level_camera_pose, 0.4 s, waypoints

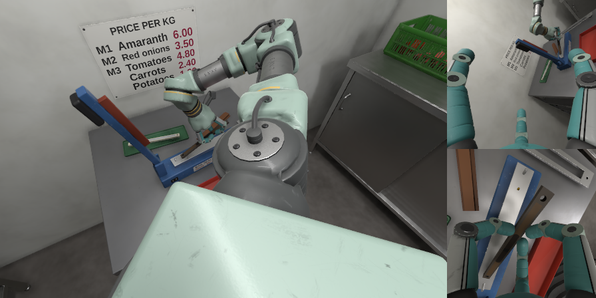R -32 556 526, 38 91 18, 46 -2 -89, 16, tips 0 -19 133, 12 8 131, -12 8 130. L -428 250 9, 38 7 92, 83 41 -38, 142, tips 0 82 147, 71 -41 147, -71 -41 147. Base. Head -73 51. Camera 693, 0 77 63, 100 0 0
R492639381538591518546498411016t500500500i500500500m500500500 L393562252538507592583541462142t500500500i500500500m500500500 B500500500 E500500

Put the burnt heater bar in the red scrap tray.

R487632379555580526546498411002t500507495i498495497m502495498
